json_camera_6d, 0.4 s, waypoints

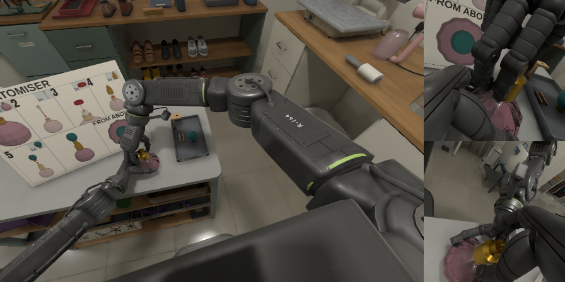R -227 45 551, -1 58 81, -44 73 -52, 40, tips 12 13 104, 20 66 106, 5 66 105, -8 34 55, -18 33 50. L -222 71 599, 73 -13 67, 55 68 -48, 67, tips 13 2 104, 17 -75 106, 4 -80 106, -10 -78 102, -24 -74 92. Base. Camera 568, 0 -57 -82
{"right": {"position": [-0.227, 0.045, 0.551], "rotation": [0.896, 0.365, -0.252, -0.444, 0.727, -0.524], "gripper": 0.040, "thumb": [0.012, 0.013, 0.104], "index": [0.020, 0.066, 0.106], "middle": [0.005, 0.066, 0.105], "ring": [-0.008, 0.034, 0.055], "little": [-0.018, 0.033, 0.050]}, "left": {"position": [-0.222, 0.071, 0.599], "rotation": [0.393, -0.718, -0.574, 0.554, 0.683, -0.476], "gripper": 0.067, "thumb": [0.013, 0.002, 0.104], "index": [0.017, -0.075, 0.106], "middle": [0.004, -0.080, 0.106], "ring": [-0.010, -0.078, 0.102], "little": [-0.024, -0.074, 0.092]}, "base": [0.000, 0.000, 0.000]}

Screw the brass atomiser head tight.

{"right": {"position": [-0.228, 0.044, 0.552], "rotation": [0.875, 0.399, -0.275, -0.485, 0.714, -0.505], "gripper": 0.030, "thumb": [0.012, 0.018, 0.104], "index": [0.020, 0.061, 0.105], "middle": [0.005, 0.061, 0.105], "ring": [-0.008, 0.034, 0.056], "little": [-0.018, 0.033, 0.049]}, "left": {"position": [-0.222, 0.071, 0.600], "rotation": [0.388, -0.723, -0.571, 0.565, 0.676, -0.473], "gripper": 0.052, "thumb": [0.012, -0.022, 0.104], "index": [0.016, -0.061, 0.106], "middle": [0.004, -0.072, 0.105], "ring": [-0.010, -0.073, 0.103], "little": [-0.024, -0.074, 0.092]}, "base": [0.000, 0.000, 0.000]}
